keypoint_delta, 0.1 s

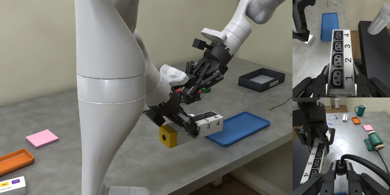R 131 359 892, -63 68 -38, -51 0 86, 21. L 104 420 772, 53 78 32, 52 0 -85, 50. Camera 546, 0 40 92, 100 0 0

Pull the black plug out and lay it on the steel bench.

R496539527496502513516502476 L500499499493502507503502490
